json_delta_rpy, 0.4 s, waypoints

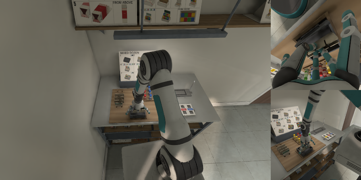R 514 67 81, 0 0 -100, 99 -12 0, 3, tips 0 -7 147, 97 -32 141, 7 8 148, -6 9 147, -98 -32 140. Base. Camera 19 174 961, 63 -11 -76, -17 -99 0

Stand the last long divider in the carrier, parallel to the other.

{"arm": {"position": {"x": 0.2, "y": 0.1, "z": -20.9}, "grip": 0.00, "thumb": {"thumb_x": 0.0, "thumb_y": 3.6, "thumb_z": -1.8}, "index": {"index_x": -0.1, "index_y": 0.1, "index_z": 0.1}, "middle": {"middle_x": -3.3, "middle_y": -4.4, "middle_z": -2.9}, "ring": {"ring_x": 3.4, "ring_y": -4.6, "ring_z": -3.1}, "little": {"little_x": 0.3, "little_y": 0.1, "little_z": 0.2}}}
